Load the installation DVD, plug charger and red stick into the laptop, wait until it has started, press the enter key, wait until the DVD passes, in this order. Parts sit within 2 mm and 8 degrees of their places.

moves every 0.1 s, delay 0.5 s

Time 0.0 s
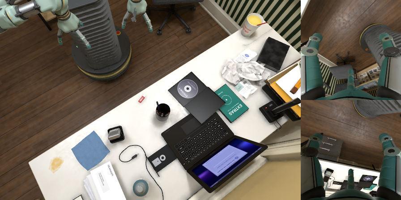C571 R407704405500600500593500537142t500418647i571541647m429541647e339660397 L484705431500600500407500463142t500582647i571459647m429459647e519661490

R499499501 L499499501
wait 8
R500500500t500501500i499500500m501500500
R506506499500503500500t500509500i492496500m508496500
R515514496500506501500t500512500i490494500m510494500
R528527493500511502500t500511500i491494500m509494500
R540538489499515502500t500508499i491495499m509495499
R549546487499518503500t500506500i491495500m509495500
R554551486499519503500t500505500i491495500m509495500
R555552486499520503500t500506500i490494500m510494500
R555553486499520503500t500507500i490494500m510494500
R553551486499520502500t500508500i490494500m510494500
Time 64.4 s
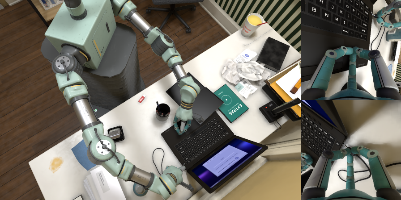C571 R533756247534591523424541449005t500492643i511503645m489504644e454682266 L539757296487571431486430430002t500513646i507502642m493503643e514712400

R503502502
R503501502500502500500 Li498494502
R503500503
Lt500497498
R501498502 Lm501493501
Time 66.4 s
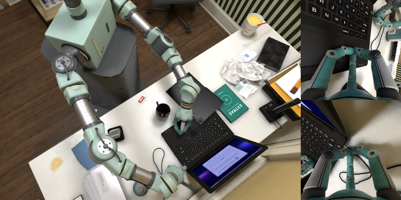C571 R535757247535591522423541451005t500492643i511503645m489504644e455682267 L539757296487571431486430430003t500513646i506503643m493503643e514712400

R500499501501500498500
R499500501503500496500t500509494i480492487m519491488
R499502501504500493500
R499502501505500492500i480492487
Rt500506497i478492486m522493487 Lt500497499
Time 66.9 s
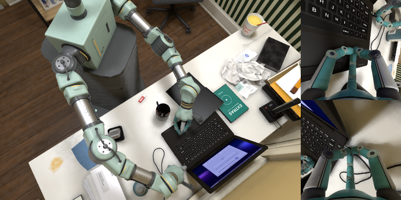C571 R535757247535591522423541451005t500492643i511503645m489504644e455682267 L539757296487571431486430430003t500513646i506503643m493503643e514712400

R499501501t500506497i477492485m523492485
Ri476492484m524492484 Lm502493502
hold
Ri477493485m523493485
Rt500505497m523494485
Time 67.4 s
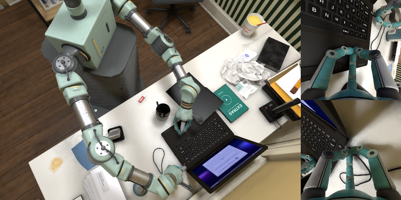C571 R535757248540588526426548453003t500495641i511502644m489502644e453684266 L539757296487571431486430430003t500513646i506503643m493503643e514712400

Ri477494485
hold
Rt500504498
Rm523494485
hold
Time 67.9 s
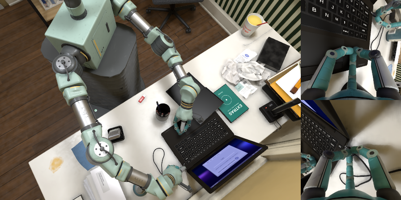C571 R535757248542587527427550454002t500495641i511501644m489502644e452685265 L539757296487571431486430430003t500514646i506503643m493503643e514712400

Ri476495485m524495485
hold
hold
Rt500503498
Rt500503499m524495485 Lm503493501
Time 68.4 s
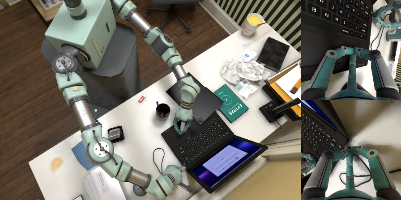C571 R535757248542587527427550454002t500495641i511502644m489502644e452685265 L539757296487571431486430430003t500514646i506503643m493503643e514712400

R500500501501500499500
hold
R501501501502500497500i475495484
R501501502503500496500t500502499i476495485m523496485
R502502503503500494500t500501500i477496486m523496486
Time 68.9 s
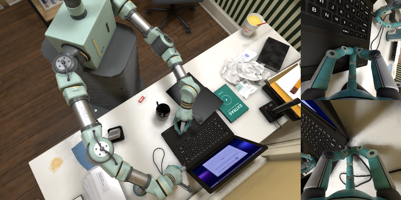C571 R535757248542587527427550454002t500495641i511502644m489503644e452685265 L539757296487571431486430430003t500514646i506503643m493503643e514712400

R503502503504500494500
R504502504503500495500t500500501
R505501505503500496500t500499501
R506501506502500497500m523495486
R506501506502500497500t500498501i477495486
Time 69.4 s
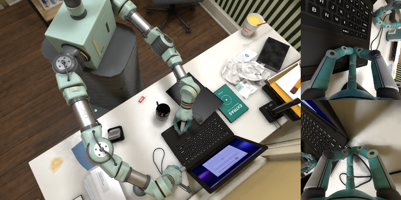C571 R535758247544585528428552455002t500495641i511503645m489503644e451686265 L539757296487571431486430430003t500514646i506503643m493503643e514712400

R507501507502500497500
Rt500497502m522495487
R506500506t500498502m523495486
Rt500499501i475495485m524494485
R504499505i476495485
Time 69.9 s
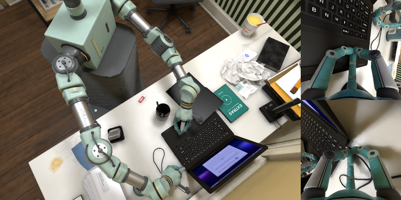C571 R535758248549581531431558457002t500496641i511504645m489505644e450689265 L539757296487571431486430430003t500513646i506503643m493503643e514712400

Rt500499501m523494486
Rt500498501
Rm523495486
hold
hold
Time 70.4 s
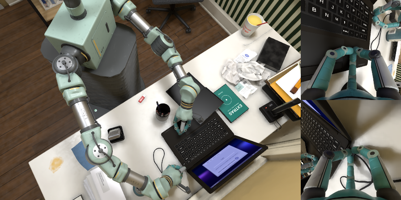C571 R537759248551580532432560458003t500495641i511504645m489505644e450690265 L539757296487571431486430430003t500513646i506503643m493503643e514712400

Ri475495485m524494485
Rt500500501i475494484
Rm525493484
hold
Ri475495484m524494485
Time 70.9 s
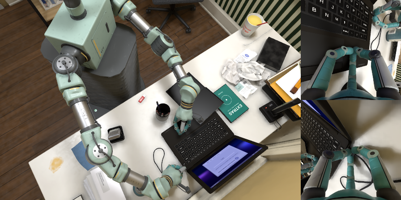C571 R537759248551580532432560458004t500494642i511504645m489505644e450690265 L539757296487571431486430430003t500513646i506503643m493503643e514712400

Rt500499500i475495485
Rt500498501i476495486m523495486
hold
hold
hold
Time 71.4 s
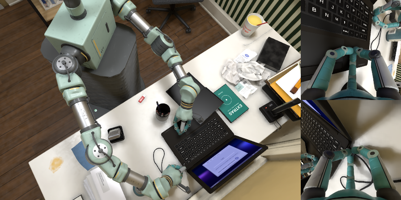C571 R537759248551580532432560458003t500494642i511504645m489505644e450690265 L539757296487571431486430430003t500513646i506503643m493503643e514712400

hold
hold
hold
Ri477496486
Rm522495486
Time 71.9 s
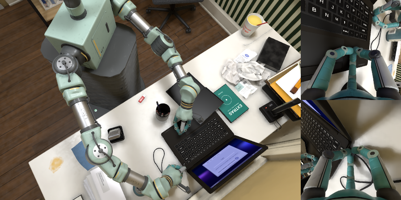C571 R537759248551580532432560458004t500493643i511504645m489505644e450690265 L539757296487571431486430430003t500513646i506503643m493503643e514712400

Li498494501
hold
Rt500501500i476495485m523494486
Rt500501499i474493483m525493484
Rt500502499
